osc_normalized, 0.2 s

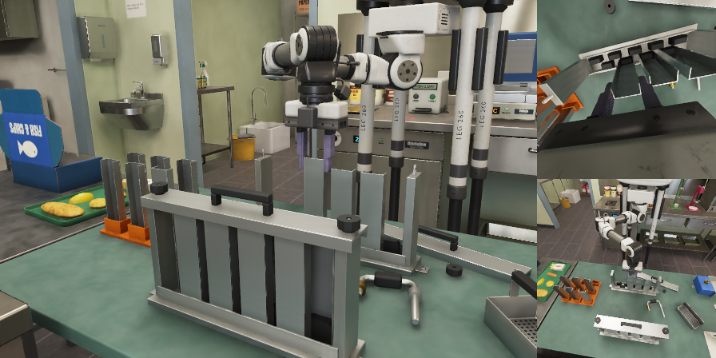R 780 68 181, 1 -1 -100, -11 99 -1, 42. Base. Camera 1484 522 387, -75 -61 -27, -63 78 -3

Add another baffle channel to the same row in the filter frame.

[-0.003, 0.000, -0.073, 0.000, 0.000, 0.000, 0.42, 0.000, 0.000, 0.000]
